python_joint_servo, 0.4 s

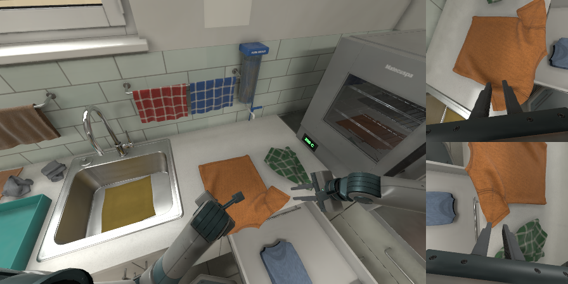R joints 85 66 -120 125 49 -38 -31, 512 -286 992, 35 32 -88, 88 21 43, 27. L joints 3 0 -47 139 -21 -116 -7, 409 28 1006, 52 -3 -86, -57 -76 -32, 27. Torso joints 901. Base. Head 8 45. Camera 134 8 1629, 70 10 -71, 14 -99 0
right.servo_j([1.480, 1.160, -2.092, 2.181, 0.863, -0.668, -0.541])
right.gripper.move(0.027)
left.servo_j([0.057, 0.006, -0.816, 2.418, -0.361, -2.018, -0.125])
left.gripper.move(0.027)
torso.move(0.901)
base.move(0.000, 0.000, 0.000)
head.move(0.139, 0.784)

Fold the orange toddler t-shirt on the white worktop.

right.servo_j([1.484, 1.103, -2.045, 2.142, 1.001, -0.756, -0.320])
left.servo_j([0.083, -0.130, -0.667, 2.328, -0.398, -2.015, -0.205])
